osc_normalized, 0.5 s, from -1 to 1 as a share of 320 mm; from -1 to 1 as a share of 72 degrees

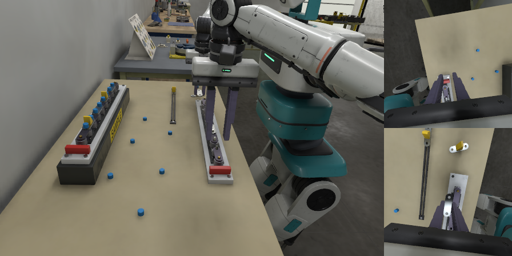R 349 -187 95, 1 -1 -100, -100 0 -1, 21. L 354 340 187, 0 1 -100, 100 0 0, 29. Base. Camera 454 874 479, -7 -88 -46, -100 5 5

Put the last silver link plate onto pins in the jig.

[-0.077, 0.093, -0.074, 0.000, 0.000, 0.000, 0.86, 0.000, 0.000, 0.000, 0.000, 0.000, 0.000, 0.55, 0.000, 0.000, 0.000]
